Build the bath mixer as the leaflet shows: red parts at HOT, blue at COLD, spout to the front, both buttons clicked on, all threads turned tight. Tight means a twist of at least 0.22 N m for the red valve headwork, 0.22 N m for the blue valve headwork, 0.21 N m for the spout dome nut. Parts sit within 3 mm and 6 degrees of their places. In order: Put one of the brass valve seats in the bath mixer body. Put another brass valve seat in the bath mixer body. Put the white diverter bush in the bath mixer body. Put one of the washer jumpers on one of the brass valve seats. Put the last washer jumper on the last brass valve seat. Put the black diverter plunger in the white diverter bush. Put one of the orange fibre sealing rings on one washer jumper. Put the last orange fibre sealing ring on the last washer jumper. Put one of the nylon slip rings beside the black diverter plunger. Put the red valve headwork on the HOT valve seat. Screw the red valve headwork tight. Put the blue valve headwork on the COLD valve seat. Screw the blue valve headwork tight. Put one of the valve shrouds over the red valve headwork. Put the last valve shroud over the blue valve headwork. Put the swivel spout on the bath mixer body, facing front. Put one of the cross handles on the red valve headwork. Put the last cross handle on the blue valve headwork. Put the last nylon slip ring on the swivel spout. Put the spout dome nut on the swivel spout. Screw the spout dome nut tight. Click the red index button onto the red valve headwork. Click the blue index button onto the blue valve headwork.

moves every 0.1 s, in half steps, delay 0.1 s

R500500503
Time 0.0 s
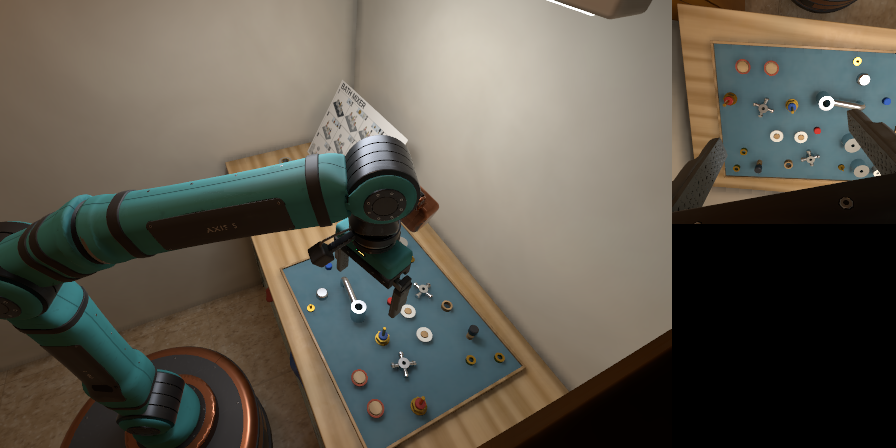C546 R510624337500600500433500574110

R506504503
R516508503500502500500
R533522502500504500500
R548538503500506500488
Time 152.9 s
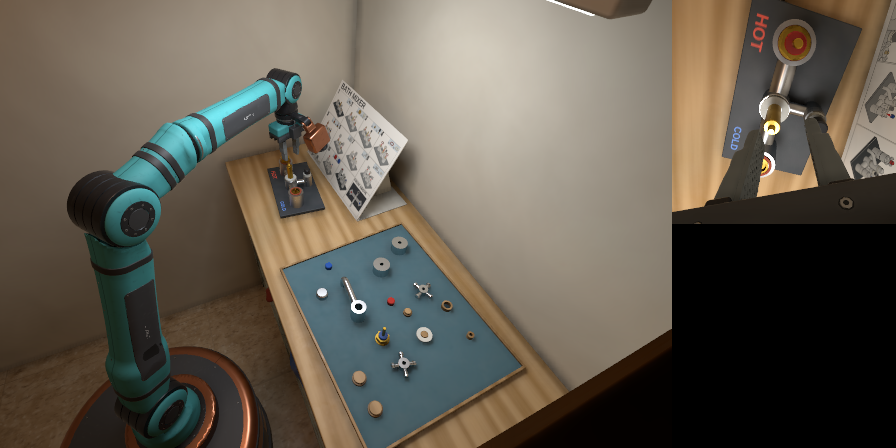C546 R463670489500600500564500577037

R552510378500454500500
R553510378500454500500
R553510379499452498500
R552510379499452498500
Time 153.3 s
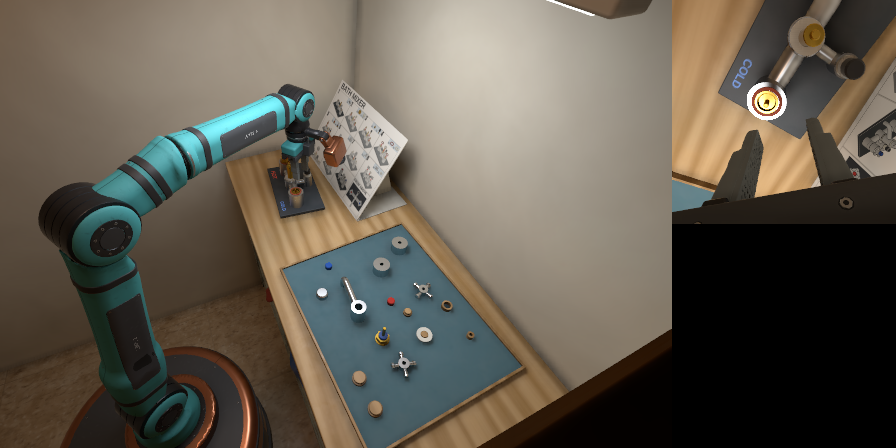C546 R473672468499600500540500591040

R552510378499454498500
R552512379499454498500
R553510378500454498500
R552510379500454498500
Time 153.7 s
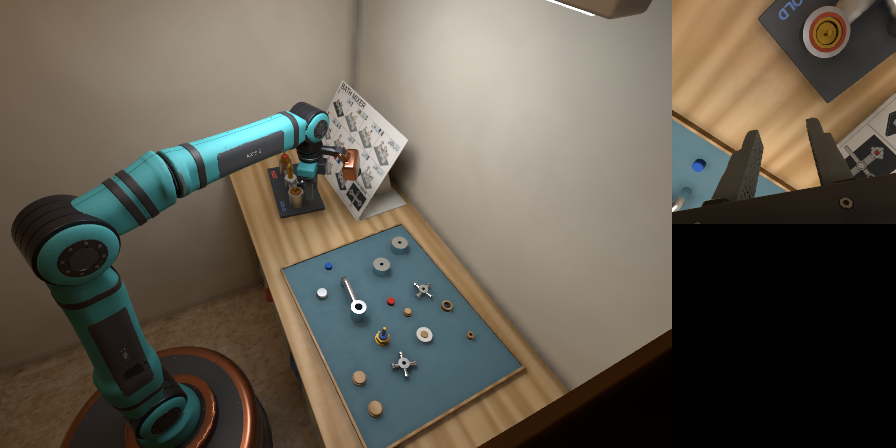C546 R482673447500600501513499599040

R553510380500454498500
R553512381498454498500
R551512380498454498500
R552512381498454500500
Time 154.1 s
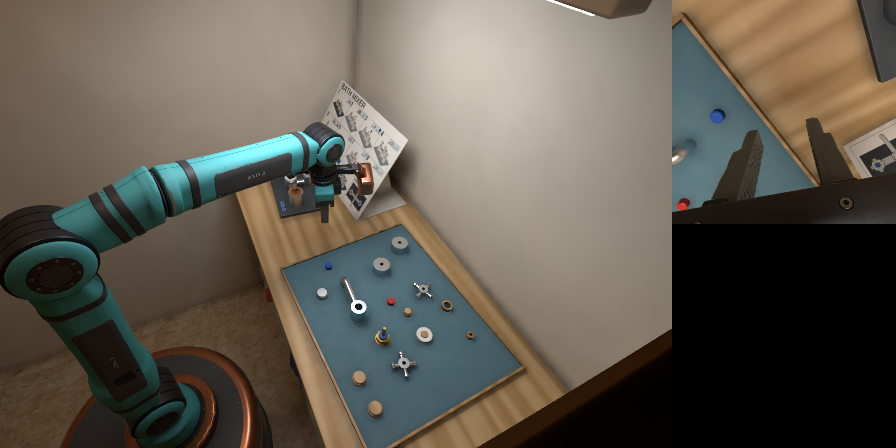C546 R492675426500600501485499599040

R553510380498454500500
R554510380498452499500
R553510379499452497500
R552512381498454499500
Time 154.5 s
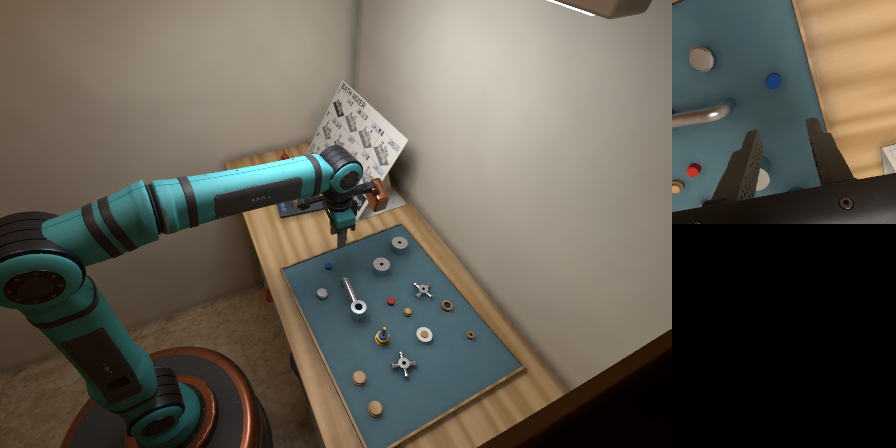C546 R501677405500600501458499591040

R552512380498454499500
R553512380498454499500
R555510380498454499500
R554510382498454499500
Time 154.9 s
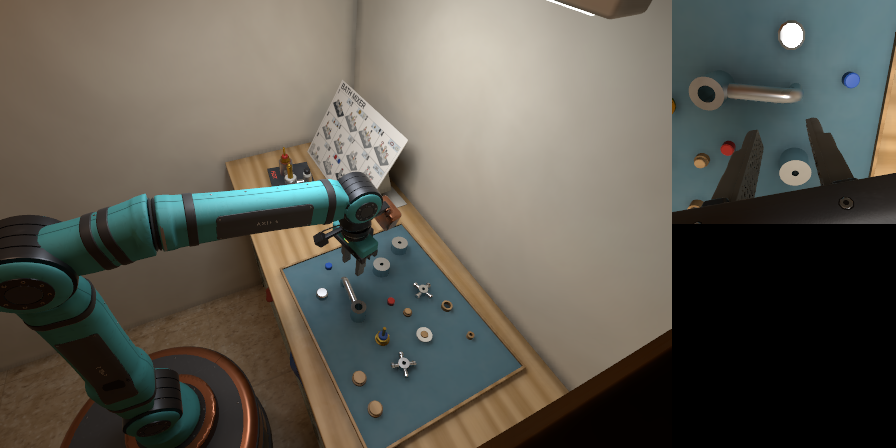C546 R510679384500600501435500576040

R554512383499452499500
R550512390499452499500
R545512400499454498500
R537512416497462499500
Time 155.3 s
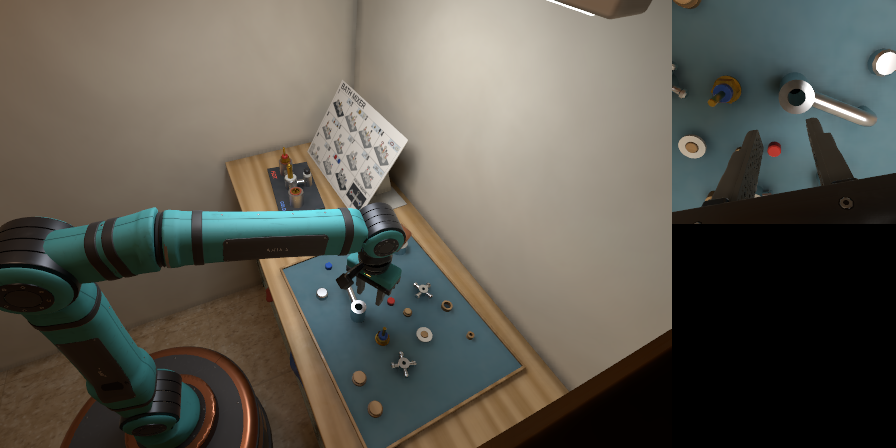C546 R519681364500600501416500554040

R530514433498472501500
R521514453498484501500
R513512472
R505508487
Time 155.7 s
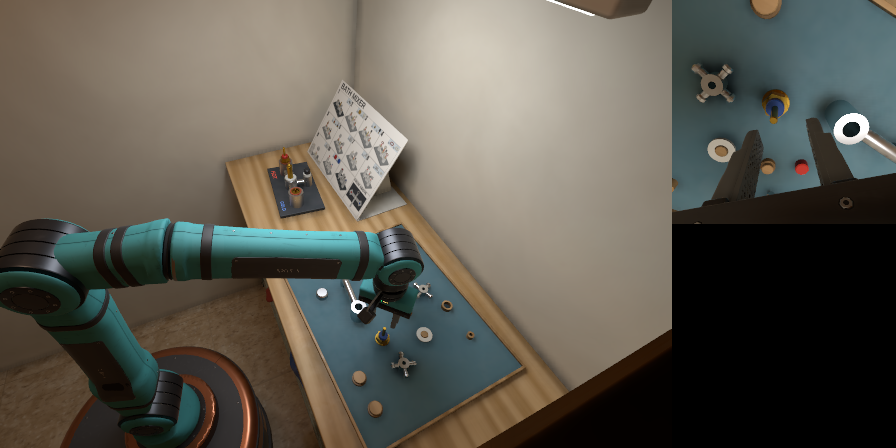C546 R524683352500600501408500540040

hold
hold
hold
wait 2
R499500503
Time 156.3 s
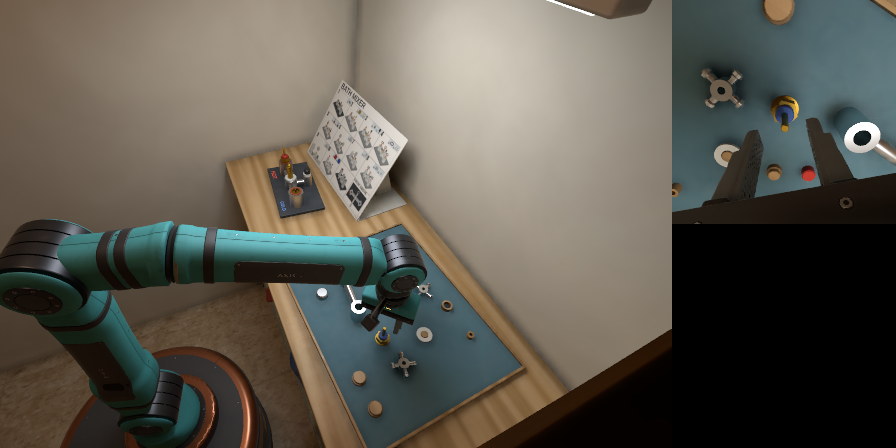C546 R525683351500600500408500540040

R500500504
hold
hold
R499502503
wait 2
R499512503
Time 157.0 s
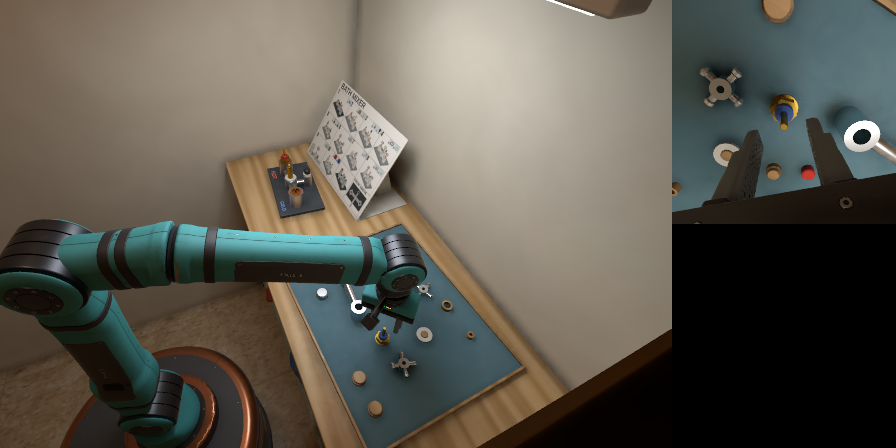C546 R525683352500600500408500540040

R499524503
R499542503500502500500
R499552503
R499556503500502500500
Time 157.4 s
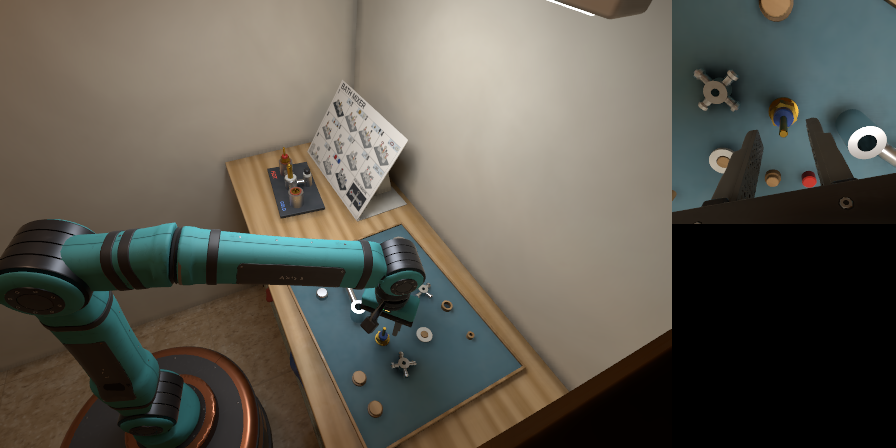C546 R525689352500600500409500540040

R499554503
R501546502
R500536500
R498526501
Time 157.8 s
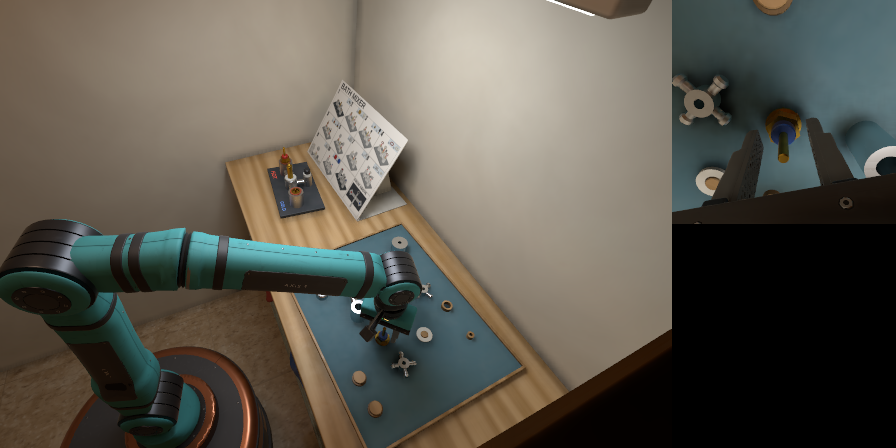C546 R525697352500600500409500541040

R498516501
hold
hold
hold
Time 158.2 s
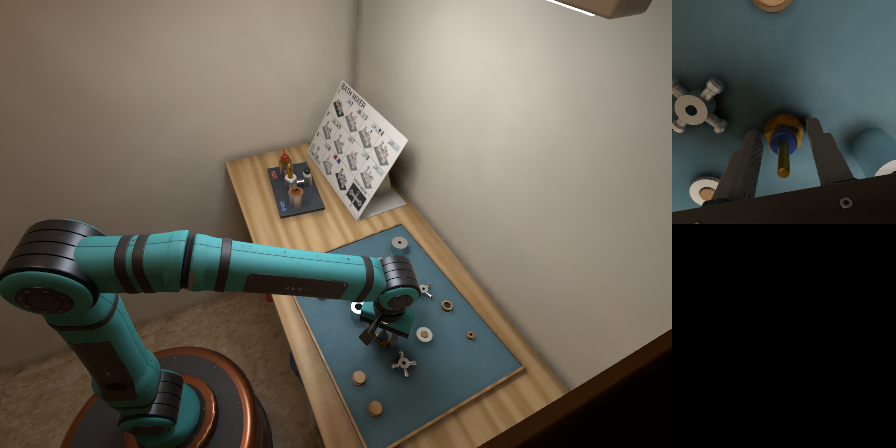C546 R525699352500600500409500541040

R499502503500500500475
hold
hold
hold
hold
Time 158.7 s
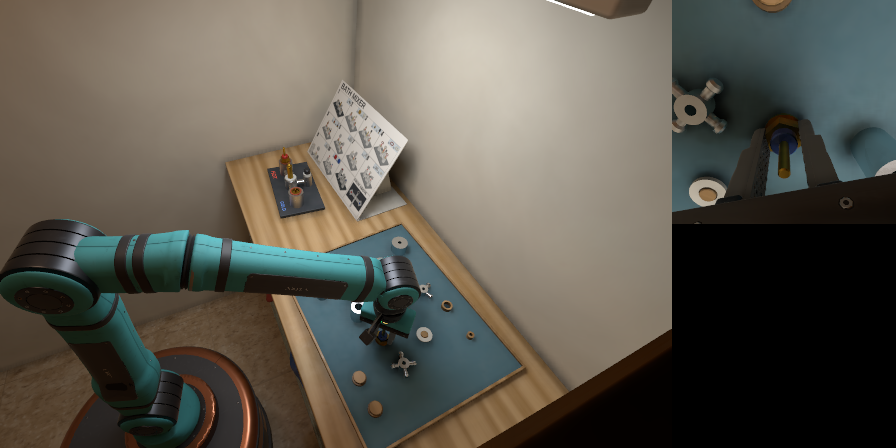C546 R525700352500600500409500541027

hold
R498488501500490500500
R497472503500480500500
R492446512500460500500
R487428527500446500500
R474422555500434500500
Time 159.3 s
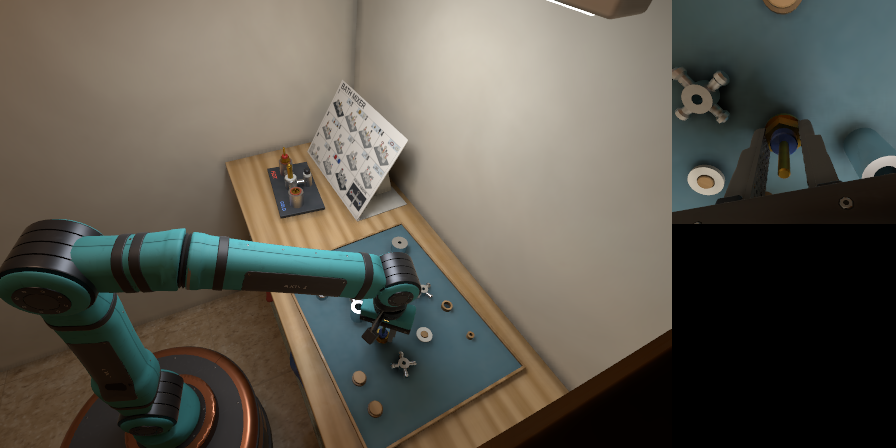C546 R524694353500600500404500527027

R461426581500432500500
R450444601500430500500
R443462613500430500500
R439480619500430500500
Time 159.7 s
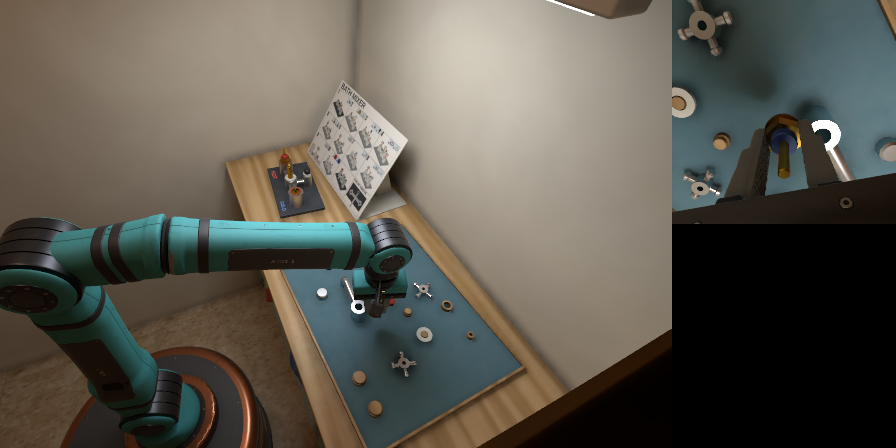C546 R518682366500600500401500486027

R439490622502432500500
R438496623502432501500
R439498622501432503500
R438498624502430501500
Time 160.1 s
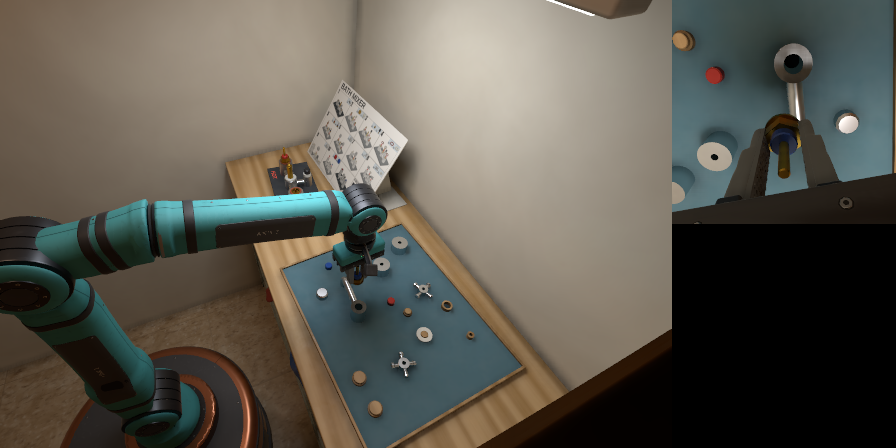C546 R507680387501600500415500447027

R438498623502430501500
R438498623500430500500
R437498623500432500500
R438500624500432500500
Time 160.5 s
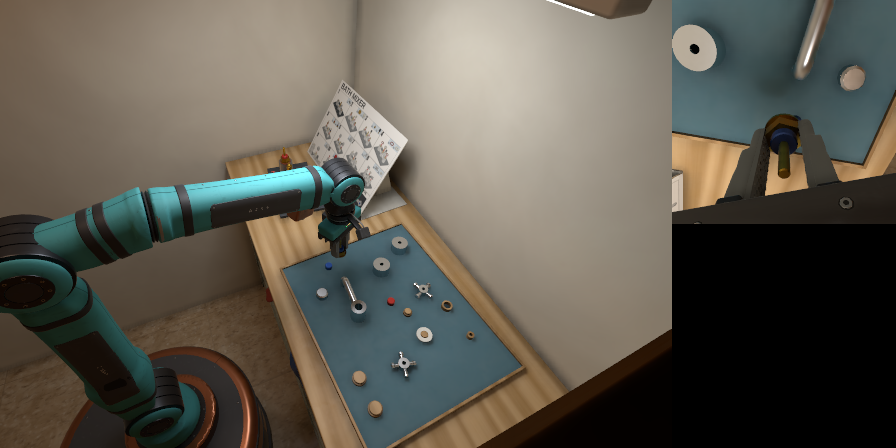C546 R497679408501600500445500417027

R438500623501430502500
R438500622501430502500
R439498623501430502500
R438498623500430502500
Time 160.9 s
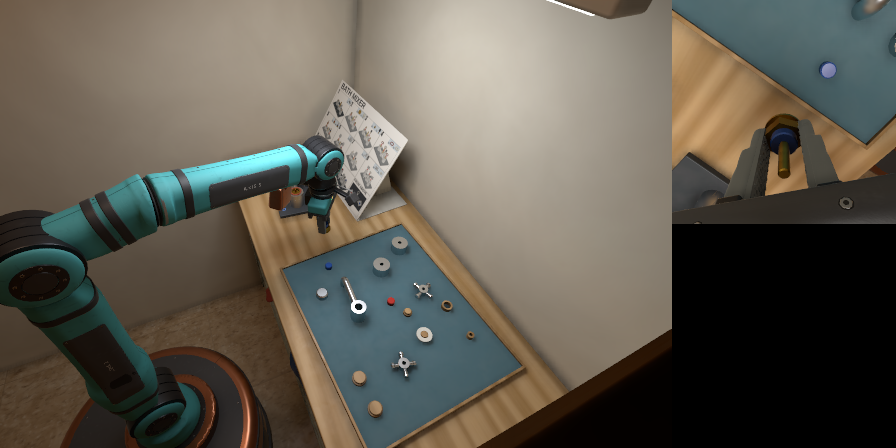C546 R487679428500600500483500401027

R438498622500430500500
R440500623500430500500
R440500621502432500500
R442502615502432500500
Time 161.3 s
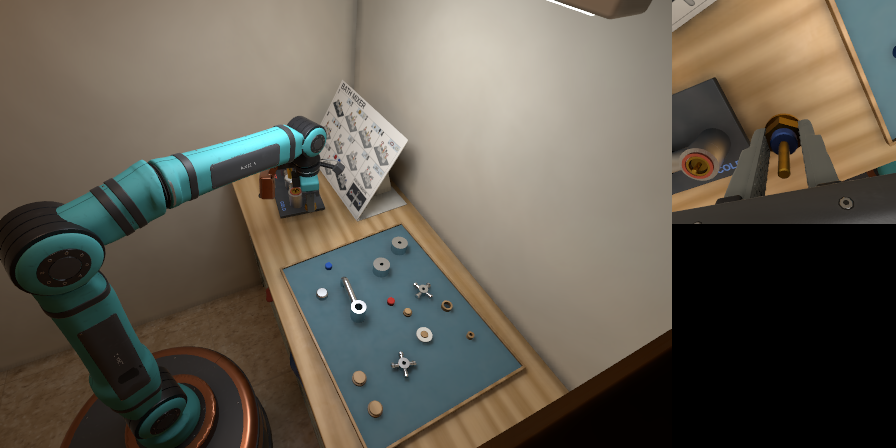C546 R476678449501600499525499403027

R447504603502434501500
R457506586502444501500
R464508569500458500500
R476510547500476500500
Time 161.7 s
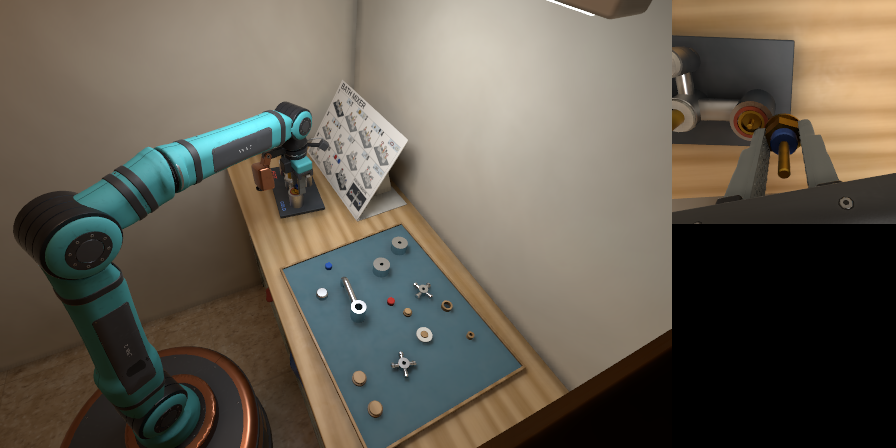C546 R468679466500600500559500419027

R484510528
hold
R496506505
hold
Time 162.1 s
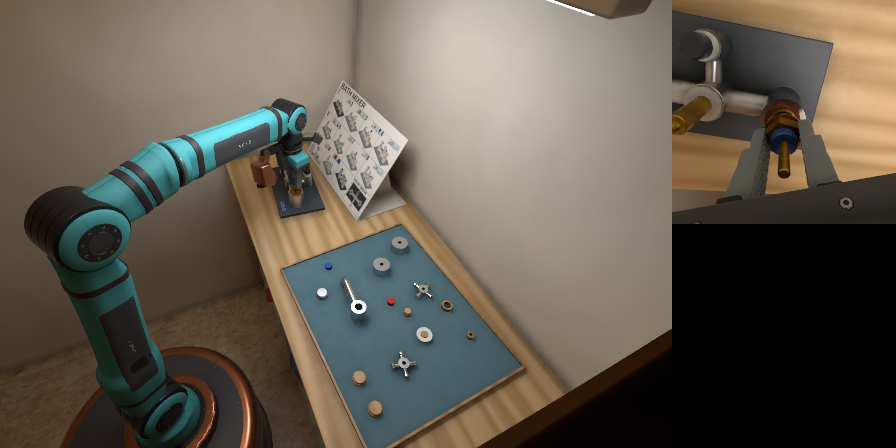C546 R465680471500600500564500423027

hold
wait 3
R497506500
R497512500
R497518500
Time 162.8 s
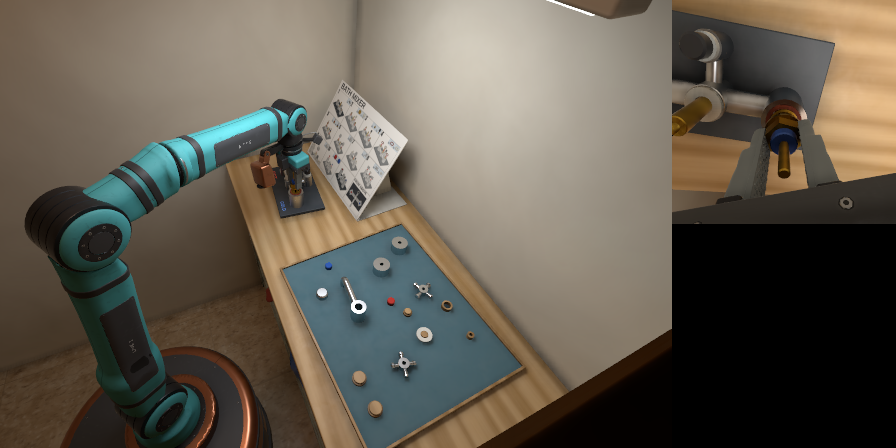C546 R465681471500600500564500423027

R497516500
R497514500
R499510502
R499510502
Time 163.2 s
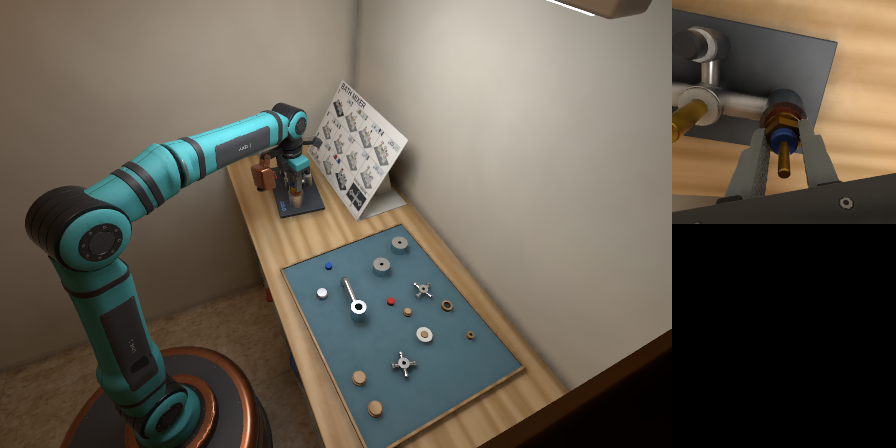C546 R465683471500600500564500423027

hold
hold
hold
R499502502
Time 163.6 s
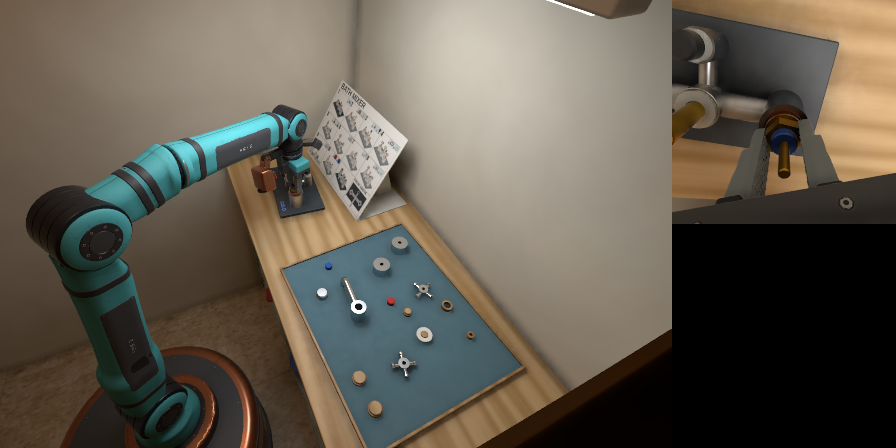C546 R465684471500600500564500423027

R499504502
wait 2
R497504500500544500500
R497504500500588500500
R497504500500622500500
R497504501502632501500
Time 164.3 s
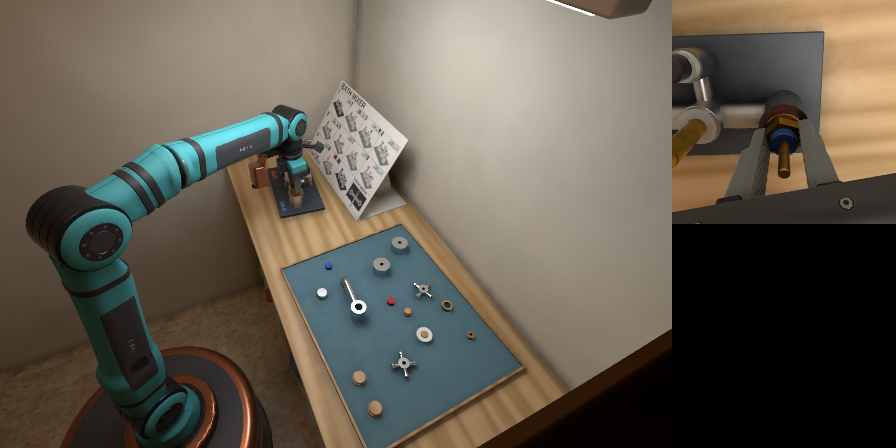C546 R465684471500600500529500404027

R498504499502636501500
R498504500500638500500
R498504500500640500500
R498504501500640500500
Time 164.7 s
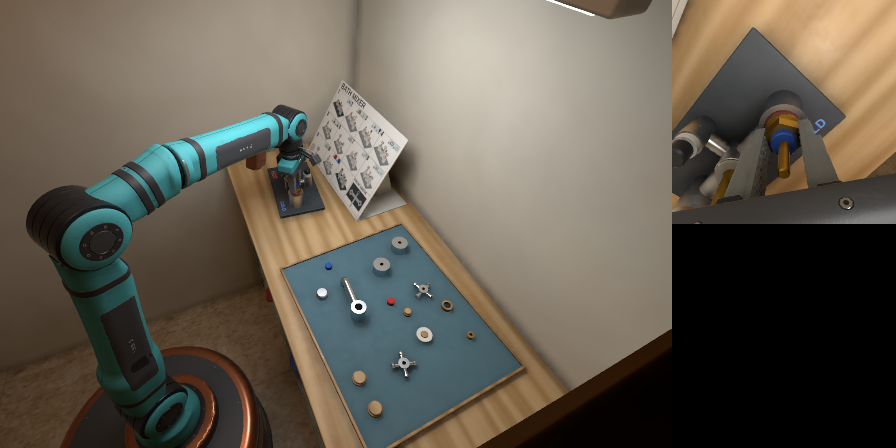C546 R465684471500600500450500413027

R498504501500640500500
R499504501500638500500
R499504502500636500500
R499504502501638498500
